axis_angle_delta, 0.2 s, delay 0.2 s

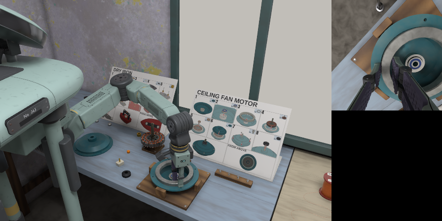R 366 -413 846, 0 0 -100, 84 55 0, 21. Base. Camera -411 -629 1569, 84 28 -47, 31 -95 -2

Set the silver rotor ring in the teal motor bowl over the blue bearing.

position: 0.0 0.0 0.0; rotation: 0.57 -0.80 0.21 0.4; gripper: 0.0
